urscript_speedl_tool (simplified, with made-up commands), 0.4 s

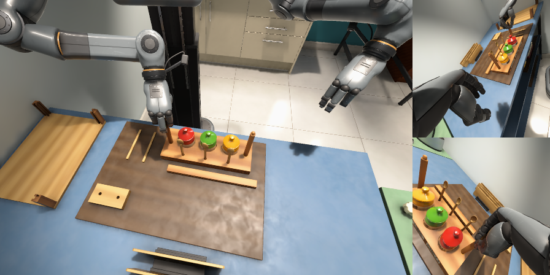R -119 484 374, -1 100 -6, 13 -6 -99, 4, tips 17 35 123, 24 48 123, 6 62 125, -14 43 57. L 364 411 403, 2 100 1, 70 -2 71, 35, tips 17 -21 123, 26 -72 124, 6 -73 125, -13 -40 66. Base. Camera 631, 0 83 55, 100 0 0

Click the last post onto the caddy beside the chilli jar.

right: speedl(in_tool([-0.002, 0.002, -0.033, 0.00, 0.00, 0.00]), a=5)
right: rq_move(185)
right: set_thumb([0.000, -0.036, 0.001])
right: set_index([0.006, 0.048, 0.002])
right: set_middle([0.000, 0.035, -0.001])
right: set_ring([0.000, -0.003, 0.012])
left: speedl(in_tool([0.074, -0.212, -0.020, -0.09, 0.00, -0.32]), a=5)
left: rq_move(161)
left: set_thumb([0.000, 0.000, 0.000])
left: set_index([0.000, 0.000, 0.000])
left: set_middle([0.000, 0.000, 0.000])
left: set_ring([0.000, 0.000, 0.000])
set_base([0.000, 0.000, 0.000])
